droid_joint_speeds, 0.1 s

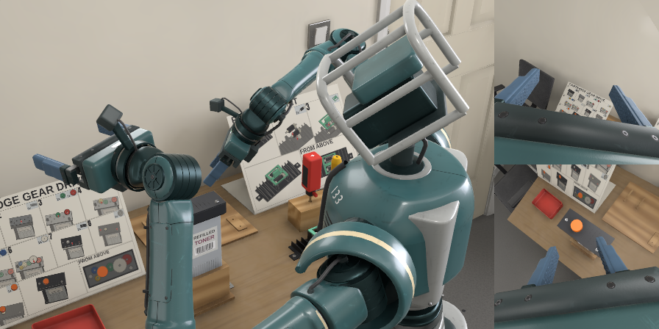R joints 119 48 -104 129 -103 71 73, 444 -131 391, 56 13 -82, 21 -98 0, 60. L joints 70 59 -10 119 -113 77 29, 473 295 680, 95 -30 -11, -30 -95 6, 110. Torso joints 444. Base. Camera -97 1033 1184, 32 -80 -52, -93 -37 0

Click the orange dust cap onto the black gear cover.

[0.00, 0.02, 0.01, 0.03, 0.00, 0.01, 0.01, 0.46, -0.01, 0.01, 0.01, 0.01, 0.01, 0.00, 0.00, 0.00, 0.000, 0.000, 0.000, 0.00]
